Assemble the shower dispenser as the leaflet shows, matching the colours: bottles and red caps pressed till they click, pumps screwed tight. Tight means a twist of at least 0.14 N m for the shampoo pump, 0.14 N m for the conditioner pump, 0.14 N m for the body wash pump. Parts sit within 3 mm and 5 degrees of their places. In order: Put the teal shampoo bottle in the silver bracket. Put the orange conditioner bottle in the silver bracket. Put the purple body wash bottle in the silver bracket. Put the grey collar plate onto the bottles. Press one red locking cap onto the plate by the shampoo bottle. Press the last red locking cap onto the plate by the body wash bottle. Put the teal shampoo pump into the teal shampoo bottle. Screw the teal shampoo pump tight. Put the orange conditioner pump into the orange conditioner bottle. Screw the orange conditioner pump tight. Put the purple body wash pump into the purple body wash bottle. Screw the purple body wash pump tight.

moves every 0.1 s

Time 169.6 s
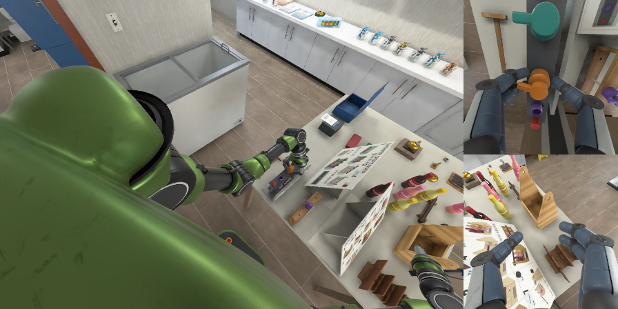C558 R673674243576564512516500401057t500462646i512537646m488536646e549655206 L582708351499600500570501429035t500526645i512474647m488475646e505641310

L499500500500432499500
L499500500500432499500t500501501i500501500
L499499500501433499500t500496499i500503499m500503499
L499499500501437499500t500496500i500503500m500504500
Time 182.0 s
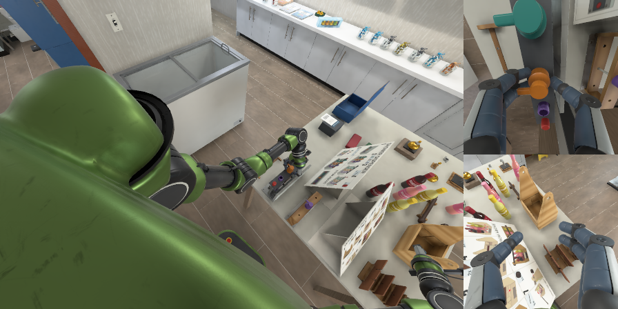C558 R673674243576564512516500401057t500462646i512537646m488536646e549655206 L581709351499600500546500411028t500522645i512476647m488478646e507639312

Lt500503500i500497500m500497500
Li500497500m500497500
Lm500498500
L499498500t500507500i500494500m500493500
L499495500500501499500t500515501i500487500m500486501
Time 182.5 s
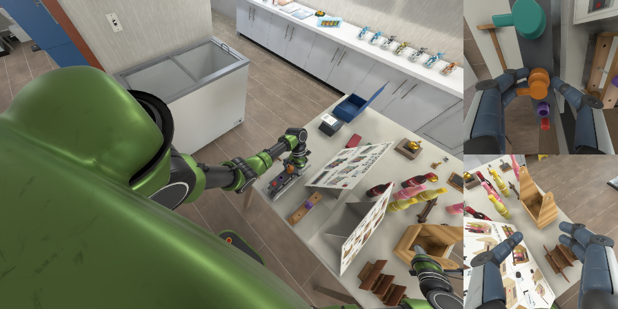C558 R673674243576564512516500401057t500462646i512537646m488536646e549655206 L581709351499600500546500411035t500525645i512473647m488475646e507639312

L500492500t500508501i500495500m500493501
Lt500509500i500492500m500491500
L499496500500501500500t500505500
hold
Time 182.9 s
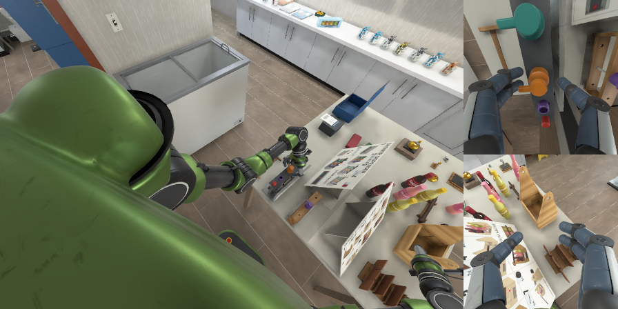C558 R673674243576564512516500401057t500462646i512537646m488536646e549655206 L582707351500600500545500411057t500537645i512464647m488464647e507639312

L499499500
Lm500499500
R498495500t500497500i500503500m500503500 L499496500
R498486503500500501500 L499487499
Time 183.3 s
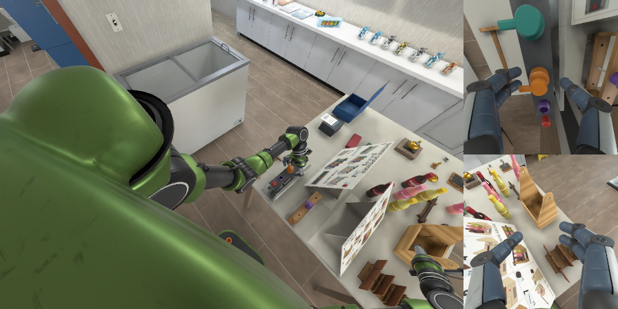C558 R672673243575565512516500401059t500461646i512538646m488537646e549655206 L582706351500600500544500410061t500539645i512462647m488462646e507639312

R494477509500499502500 L498476500
R487472521499497504500 L494467502501498499500
R477475532498496506500 L488465506503496497500
R467483544497495508500 L479471512507493494500
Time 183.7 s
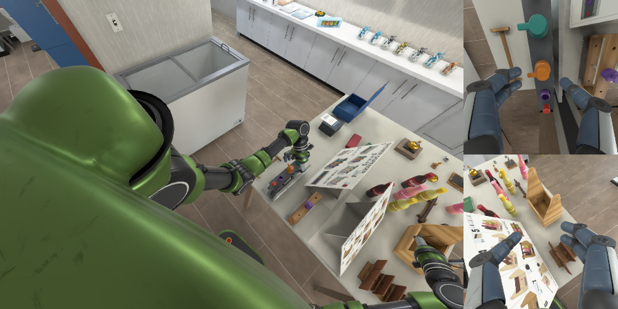C558 R668665251571569513519500402063t500460646i512539646m488539646e551655207 L579696353502600503547501412061t500539645i512462647m488462646e505641311

R461491550497494510500 L471479517509491492500
R458496554498493510500 L464484522511488490500
R457498554498493510500 L461486524512487489500
R457501553497493511500 L460487525513486488500
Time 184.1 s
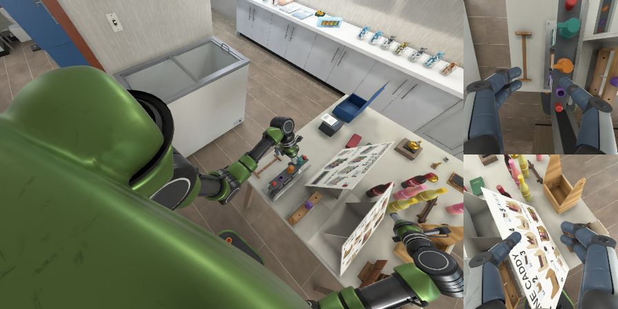C558 R654664270562577516526499404063t500460646i512539646m488539646e553655207 L568690361513598517560506420061t500539645i512462647m488462646e493647305

R456505551497493512500 L461487525514486489500
R455511549496493514500 L461486525514486489500
R454516546495494515500 L462486524514486489500
R453522542494494517500 L461486524513486488500
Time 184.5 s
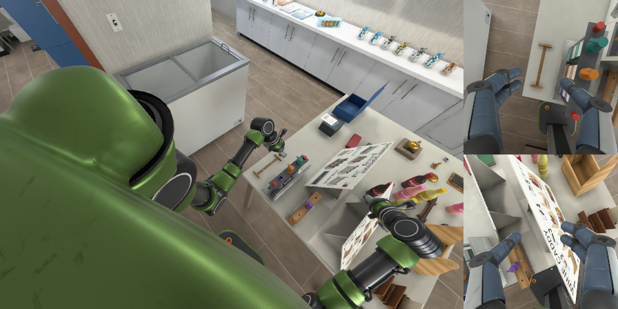C558 R638669288547587515534498406063t500460646i512539646m488539646e556655211 L555685370522591535573508432061t500539645i512462647m488462646e481652296

R452528537494494518500 L461487524513486488500
R452533532493494519500 L461486525514486489500
R452537528492494520500 L462486524514486489500
R453540525492495520500 L462486524514486489500
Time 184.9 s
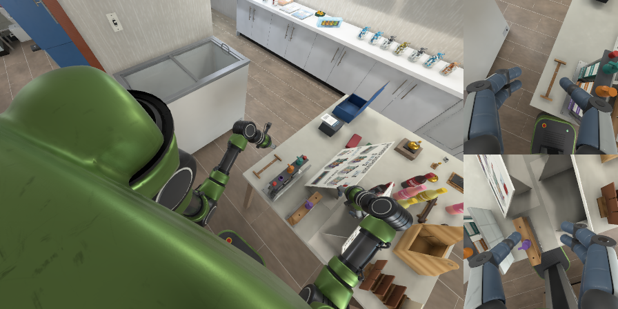C558 R621681299525596509540498409063t500460646i512539646m488539646e559654216 L542680380527580553585507447061t500539645i512462647m488462646e472655287

R455541523492495520500 L462487524513487489500
R459540520493496518500 L464488523513487489500
R464536516494496515500 L468489521512488490500
R472533509496497511500 L475491516509491492500
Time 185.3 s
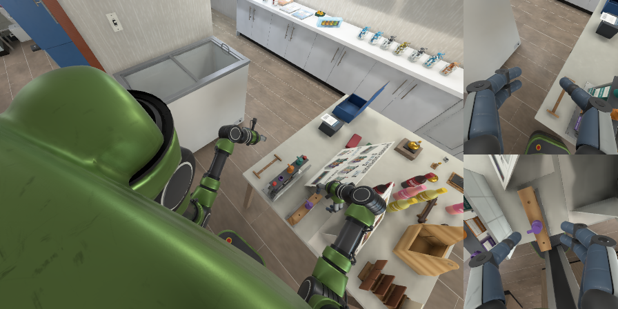C559 R606695306504600501545499411063t500460646i512539646m488539646e561653221 L530676388527568568592502461061t500539645i512462647m488462646e467655279

R479529503 L483493510507494495500
R485526498499499503500 L490496505
R489521497500500501500 L496498501502498499500
hold
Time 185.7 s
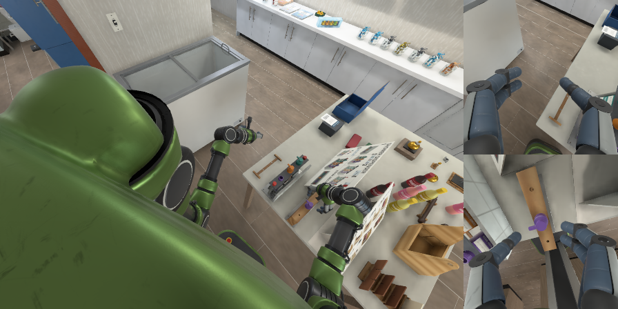C558 R601704306500600499546499411063t500460646i512539646m488539646e560654220 L527674391527564572594500465061t500539645i512462647m488462646e466655277

R498505498
hold
hold
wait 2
L500499498
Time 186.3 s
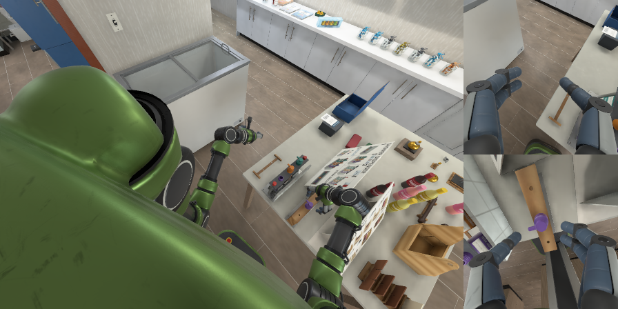C558 R601705306500600500546500411063t500460646i512539646m488539646e560654219 L527674391527564572594500465061t500539645i512462647m488462646e466655277

L501500497
R500499498
hold
hold
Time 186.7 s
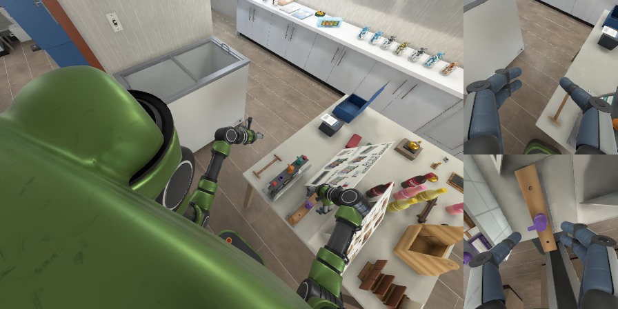C558 R601705306500600500546500411063t500460646i512539646m488539646e560654219 L527675390527564572594500465061t500539645i512462647m488462646e466655276

hold
R499509499500502500500
R499520499500505500500
R499531499500505500500
R499535498500504500500t500504500i500496500m500496500
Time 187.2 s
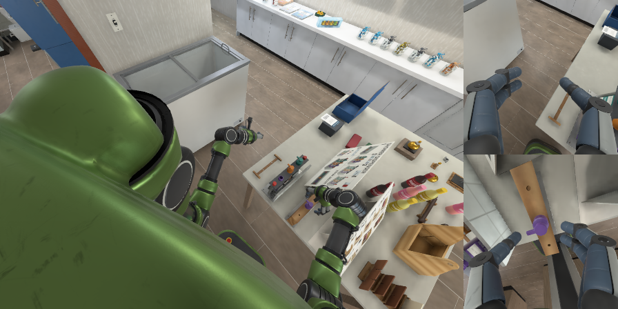C558 R601710306500600500542500409063t500460646i512539646m488539646e559654219 L527675390527564572594500465061t500539645i512462647m488462646e466655276

R499533498t500507500i500494500m500494500
R499527499t500509499i500493500m500493500
R499516499t500503500i500497500m500497500
Rt500505500i500495500m500495500
